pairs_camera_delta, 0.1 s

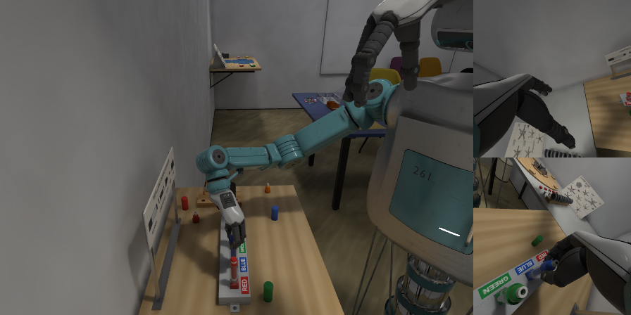R -9 220 801, 0 90 44, 42 40 -82, 19, tips 14 27 124, 24 61 125, 6 61 125. L 189 -90 380, 1 90 43, 85 -23 47, 96, tips 15 12 123, 21 -106 124, 4 -106 125. Base. Camera 1465, -1 -90 -43

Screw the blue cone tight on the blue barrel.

R: position x=+0 y=+1 z=-1 rotation rx=-0.3 ry=+25.8 rz=+12.1 grip=-16 thumb thumb_x=+2 thumb_y=+14 thumb_z=-4 index index_x=-1 index_y=-7 index_z=-2 middle middle_x=+0 middle_y=-7 middle_z=-2 | L: position x=+0 y=+0 z=+0 | base forward=+0 left=+0 turn_left=+0.0
